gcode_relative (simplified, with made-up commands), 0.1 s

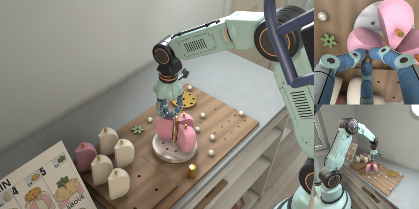R 485 25 151, 1 -4 -100, -88 48 -2, 7, tips 0 -10 147, 11 6 147, -10 6 146. Base. Camera -87 742 970, 50 -58 -65, -75 -67 2

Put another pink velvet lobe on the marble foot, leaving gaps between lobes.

G91 G1 X0.8 Y3.0 Z7.5 A0.0 B0.0 C0.0 S27.6
M100 (thumb) 0.0 -3.1 -0.2
M100 (index) 3.8 2.5 -0.2
M100 (middle) -2.8 2.4 0.7
